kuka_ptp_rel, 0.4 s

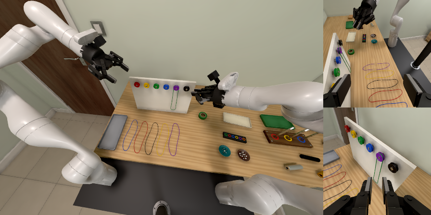R joints 33 -19 14 130 -54 23 75, 406 -111 348, 61 60 -52, 74 -67 9, 18. L joints 115 -57 66 83 2 88 59, 388 232 431, -21 -83 -52, -97 24 2, 85. Camera 19 9 700, 62 8 -78, 12 -99 0

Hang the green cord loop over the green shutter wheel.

R: PTP_REL {A1 -2.64, A2 7.00, A3 -17.34, A4 2.43, A5 -11.24, A6 -21.43, A7 -6.16}
L: PTP_REL {A1 -0.05, A2 0.00, A3 -0.03, A4 0.03, A5 -0.01, A6 0.00, A7 0.00}
